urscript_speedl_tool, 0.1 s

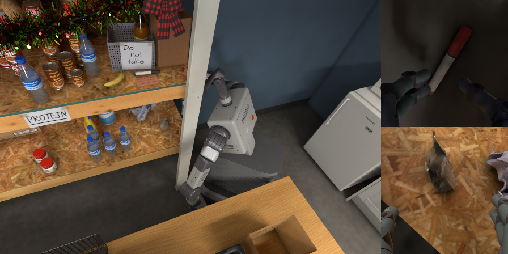R -8 1164 1161, -42 82 -37, -87 -26 41, 126, tips 0 -75 146, 12 74 147, -12 74 147. L 207 1882 640, -6 99 -15, 54 -9 -84, 39, tips 0 29 145, 12 -28 147, -12 -27 146. Camera 1937, 7 76 64, 100 -10 0

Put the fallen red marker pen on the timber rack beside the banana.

speedl(in_tool([0.000, 0.000, 0.000, 0.00, 0.00, 0.00]), a=5) # right
rq_move(0) # right
set_thumb([0.000, 0.000, 0.000]) # right
set_index([0.000, 0.000, 0.000]) # right
set_middle([0.000, 0.000, 0.000]) # right
speedl(in_tool([0.015, 0.010, -0.003, 0.21, -0.01, 0.65]), a=5) # left
rq_move(175) # left
set_thumb([0.000, 0.000, 0.000]) # left
set_index([0.000, 0.000, 0.000]) # left
set_middle([0.000, 0.000, 0.000]) # left
